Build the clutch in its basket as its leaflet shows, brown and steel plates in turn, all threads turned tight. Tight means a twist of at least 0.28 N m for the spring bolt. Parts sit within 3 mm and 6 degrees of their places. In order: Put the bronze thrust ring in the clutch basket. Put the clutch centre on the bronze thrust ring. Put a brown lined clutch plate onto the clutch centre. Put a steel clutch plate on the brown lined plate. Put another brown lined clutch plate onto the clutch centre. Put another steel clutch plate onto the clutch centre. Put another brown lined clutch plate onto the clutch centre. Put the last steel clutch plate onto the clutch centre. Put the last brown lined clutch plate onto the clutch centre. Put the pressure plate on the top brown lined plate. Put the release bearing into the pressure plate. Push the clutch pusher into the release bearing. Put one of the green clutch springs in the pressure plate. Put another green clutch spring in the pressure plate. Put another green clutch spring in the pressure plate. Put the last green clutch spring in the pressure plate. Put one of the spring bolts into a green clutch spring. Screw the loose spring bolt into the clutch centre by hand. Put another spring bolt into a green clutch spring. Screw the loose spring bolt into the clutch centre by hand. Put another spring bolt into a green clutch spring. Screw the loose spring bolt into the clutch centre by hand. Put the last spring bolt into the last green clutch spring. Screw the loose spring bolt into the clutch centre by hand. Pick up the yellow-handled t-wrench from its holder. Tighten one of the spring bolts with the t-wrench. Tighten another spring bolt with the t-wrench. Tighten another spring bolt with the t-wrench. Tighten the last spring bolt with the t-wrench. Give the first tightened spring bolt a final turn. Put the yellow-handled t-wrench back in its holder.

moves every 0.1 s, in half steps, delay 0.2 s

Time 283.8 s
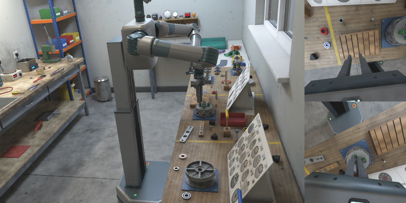C524 R563719715500600499577501563009e565617638 L565715776500600500480500402029e572622857

R499502498500644500500
R499502498500644500500e476554480
R499502498502644499500
R497502500502644499500
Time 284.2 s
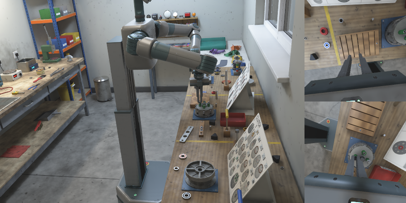C524 R563719715500600499599500483009e561626635 L565715776500600500480500402029e572622857

R497502500502644499500
R497500500500644500500e473558493
R497500500500644500500
R497500500500644500500
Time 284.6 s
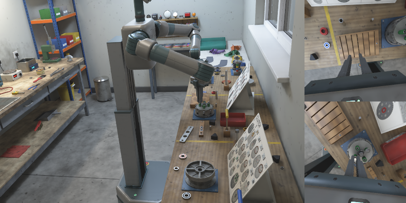C524 R563719715500600500551500414009e557636632 L565715776500600500480500402029e572622857

R497500500502644499500e468558496
R496500498502644499500
R497500500502636499500
R497498500500598500500
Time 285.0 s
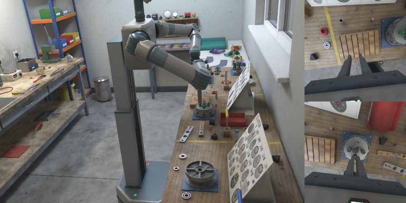C524 R563719715500600500469500405009e552646631 L565715776500600500480500402029e572622857

hold
hold
hold
hold
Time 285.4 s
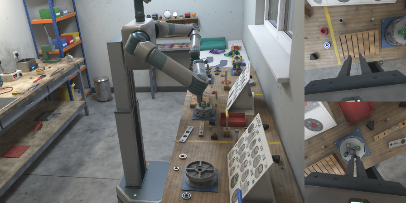C524 R563719715500600500425500434009e547654632 L565715776500600500480500402029e572622857

R497498500502500499510
hold
hold
R497500500
R497498500500474500500
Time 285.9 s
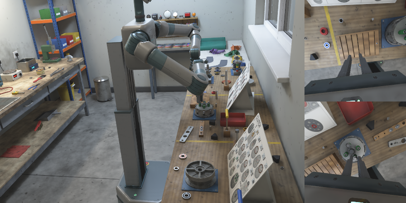C524 R563719715501600500425501434019e547654632 L565715776500600500480500402029e572622857

R497498500500428500500e522462496
R499496498500386500500
R499496498500364500500
R497498500500356500500
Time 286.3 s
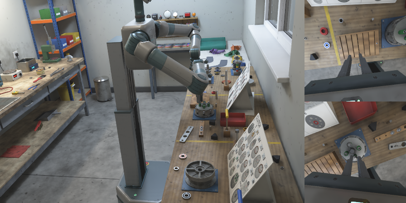C524 R563719715501600500442501418019e550649631 L565715776500600500480500402029e572622857

R497498500500356500500
R496498498500356500500e531438505
R496498498500356500500
R496498498501354502500
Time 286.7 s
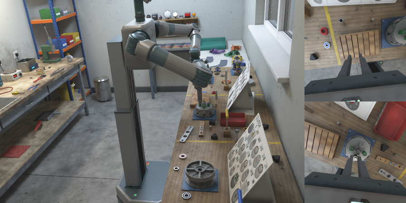C524 R563719715500600500513500401019e554642631 L565715776500600500480500402029e572622857

R497498500501354502500
R497498500500356500500
R497498500500356500500e524446517
R496498498500356500500
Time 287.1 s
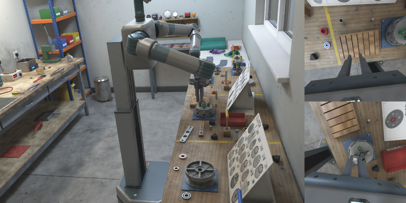C524 R563719715500600500590500456019e559629633 L565715776500600500480500402029e572622857

R496496498500356500500
R496498498500356500500e522444524
R498498497500354500500
R498498497500354500500
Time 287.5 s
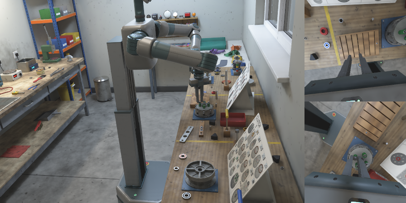C524 R563719715500600500595500530019e562622636 L565715776500600500480500402029e572622857

R497498500501356502500
R497498500500356500500
R499498498500356500500e515448528
R498498497500354500500
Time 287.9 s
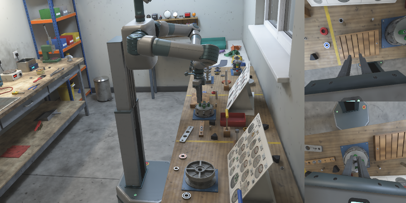C524 R563719715500600500538500592019e566613640 L565715776500600500480500402029e572622857

R498498497500356500500
R498498497500356500500
R498498497500356500500e511450539
R499498498500380500500
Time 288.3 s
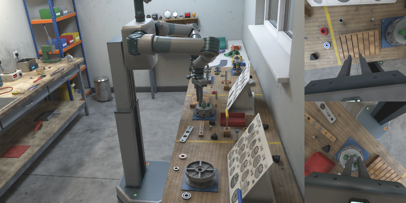C524 R563719715500600500454500589019e568605645 L565715776500600500480500402029e572622857

R499498498500428500500
R497498500500470500500
hold
hold
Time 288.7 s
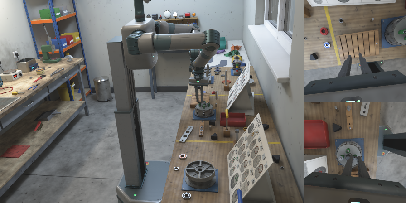C524 R563719715500600500406500535019e570597650 L565715776500600500480500402029e572621856

hold
R496500498500502500481
hold
hold
